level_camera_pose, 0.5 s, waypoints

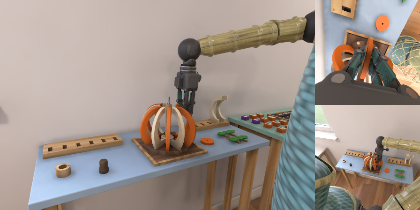R 118 199 751, -1 100 0, 45 0 -89, 19. Camera 348, 1 24 97, 100 -3 0
R529550438499600500545500411019

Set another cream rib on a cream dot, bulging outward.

R533524442500600499561499420019
